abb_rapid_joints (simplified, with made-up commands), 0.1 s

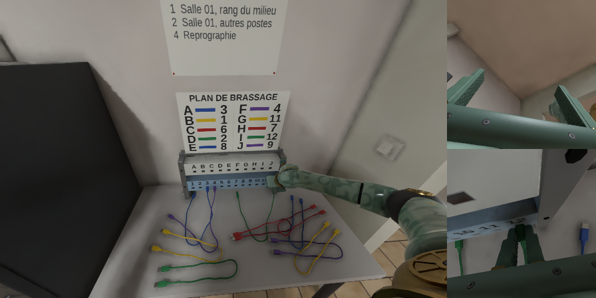R joints 34 67 -50 93 53 -59 73, 513 -489 914, 55 -21 -81, -36 -93 0, 13. L joints -19 14 25 133 -143 -79 -82, 218 349 1302, 0 -14 99, -90 -44 -6, 110. Torso joints 407. Base. Head -25 32. Camera 124 -38 1467, 77 -36 -53, -42 -91 0
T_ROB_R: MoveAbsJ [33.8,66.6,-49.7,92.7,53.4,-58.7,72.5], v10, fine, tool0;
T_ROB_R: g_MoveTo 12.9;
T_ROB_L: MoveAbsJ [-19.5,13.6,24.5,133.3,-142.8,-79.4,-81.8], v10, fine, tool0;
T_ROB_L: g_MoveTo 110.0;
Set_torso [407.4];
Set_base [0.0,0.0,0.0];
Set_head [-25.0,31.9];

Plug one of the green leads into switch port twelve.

T_ROB_R: MoveAbsJ [32.8,67.1,-49.4,94.0,51.7,-58.3,74.1], v60, fine, tool0;
T_ROB_R: g_MoveTo 0.0;
T_ROB_L: MoveAbsJ [-19.6,13.6,24.6,133.3,-142.7,-79.5,-81.7], v30, fine, tool0;
Set_base [0.4,-0.1,0.0];
